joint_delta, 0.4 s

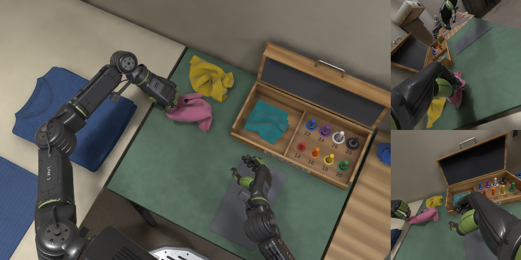R joints 27 42 -44 130 17 -59 105, 466 -59 1013, 28 77 -57, 94 -33 1, 31, tips 15 24 124, 21 70 125, 4 70 126, -13 70 121, -28 73 109. L joints 65 41 -60 59 111 -81 -80, 552 237 946, 0 -13 -99, -2 99 -13, 0, tips 14 -46 123, 22 -51 126, 3 -44 124, -13 -47 122, -28 -49 109. Torso joints 473. Base. Camera 84 -174 2371, 29 19 -94, 45 -89 -4

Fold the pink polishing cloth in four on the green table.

Rt500500501i500500500m500500500r500500500l500501500 L514547529581558485556500t506470482i497522489m502507495r500499500l500500500
